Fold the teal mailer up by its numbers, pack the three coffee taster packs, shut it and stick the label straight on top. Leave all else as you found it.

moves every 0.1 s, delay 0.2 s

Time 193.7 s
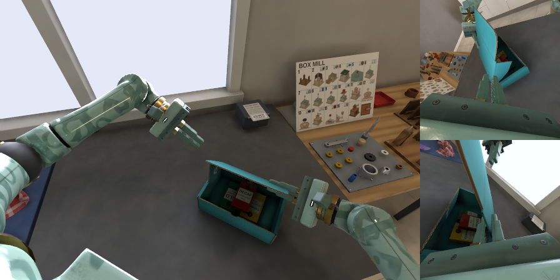C546 R539629323428527564529428563009e590611216 L492609343574561472434574487008e401583306 E525546

R498508494511500495500 L521499463516508499500
R499504497 L532500457507502501500
R500502499 L539501454502498503500
R500501499500500500500 L543502454500492506500
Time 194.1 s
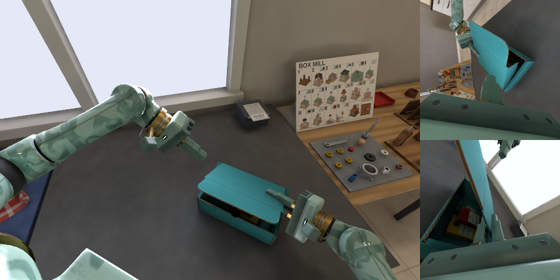C546 R537633320430520569522414547009e584615210 L500608327572566481436575517000e399587302 E525546

L544502457500486510500
L544503460501482513500e555519517
L542505465501480513500e566519516
L528511475501485509500
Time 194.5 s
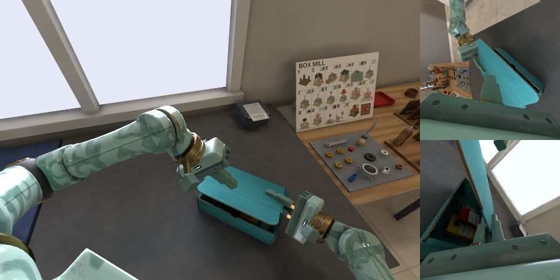C546 R537633320431520569521414547009e584615210 L516609310566575492426567508000e409592305 E525546

L511518484500492505500
R500500500 L500524489
L497527491500499500500
L496528493
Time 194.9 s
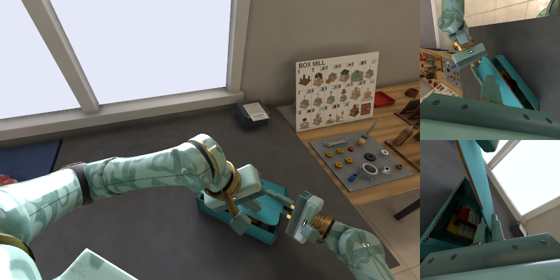C546 R537633320430520569521414547009e584615210 L526616299557582504418557494000e428600306 E525546

L497529495
L500528502
L502526509
L505520514e502504495
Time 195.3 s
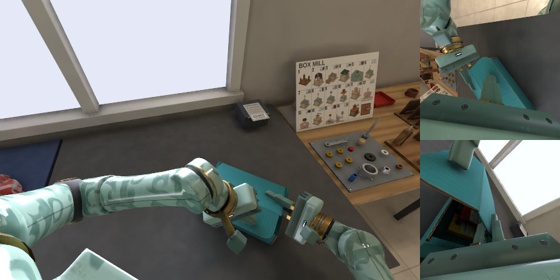C546 R537634319431521569519414546009e584615210 L525627298558581505419558494000e424604300 E525546

L506515516
L504509512
hold
hold
